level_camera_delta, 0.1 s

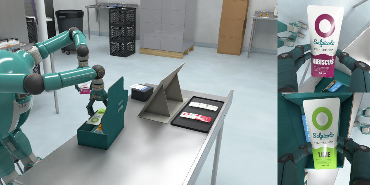R -195 671 1350, 0 100 1, -96 0 29, 56, tips 0 -36 145, 12 37 146, -12 37 147. L -326 647 1675, 0 100 0, 98 0 19, 55, tips 0 36 145, 12 -37 147, -12 -36 147. Base. Camera 797, 0 37 93, 100 -1 0

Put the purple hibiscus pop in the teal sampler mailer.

R498513498499501500485t500509498i500492499m500492499 L500500500500500500485t500490498i500507499m500508499 B500500500
